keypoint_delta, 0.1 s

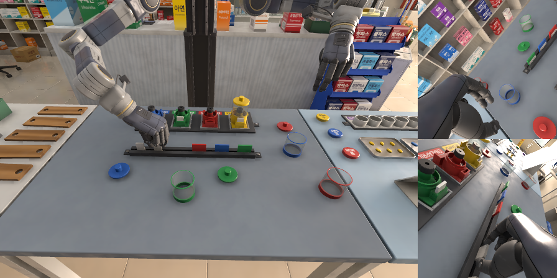R -155 403 457, 0 100 0, 100 0 -1, 12, tips 15 28 125, 15 66 126, 6 43 74, -10 41 66, -21 39 59. L 336 242 558, 0 100 0, 36 0 93, 29, tips 15 -25 125, 23 -69 126, 6 -69 125, -10 -40 66, -21 -39 60. Base. Camera 445, 1 64 77, 100 -2 0

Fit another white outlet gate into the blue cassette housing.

R500500500505500500496500500t500503499i500495499m500500500r500500500l501499500 L500500500t500500500i500500500m500500500r500500499l500500500 B500500500
